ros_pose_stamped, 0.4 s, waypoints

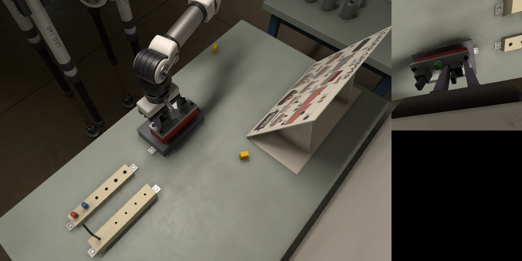R 636 -128 111, 0 0 -100, -1 -100 0, 33. Base. Camera 1019 -389 823, -35 36 -87, 74 67 -2
pose: {position: {x: 0.6364, y: -0.1283, z: 0.1107}, orientation: {x: 1.000, y: -0.006, z: 0.001, w: 0.001}}
gripper: {position: 0.0331}
base: {forward: 0.0000, left: 0.0000, turn_left: 0.000}

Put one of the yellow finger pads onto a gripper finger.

pose: {position: {x: 0.6356, y: -0.1296, z: 0.1287}, orientation: {x: 1.000, y: -0.006, z: 0.000, w: -0.004}}
